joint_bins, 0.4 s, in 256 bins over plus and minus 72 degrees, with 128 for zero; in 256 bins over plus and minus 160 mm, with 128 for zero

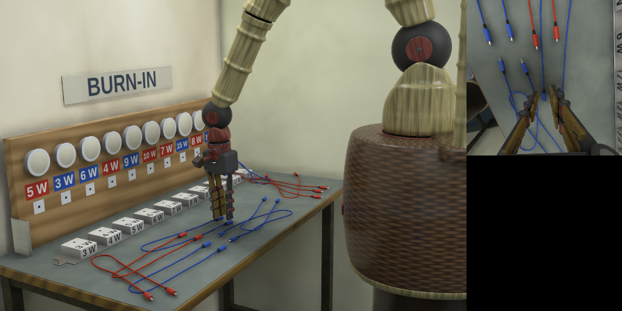R joints 13 17 70 67 -9 27 117, 524 -134 825, -3 -6 -100, 84 -54 1, 26. Torso joints 339. Base. Camera 238 1284 1309, 17 -96 -22, -98 -17 -3

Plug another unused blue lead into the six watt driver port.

129 133 129 125 127 125 128 37 128 128 128 128
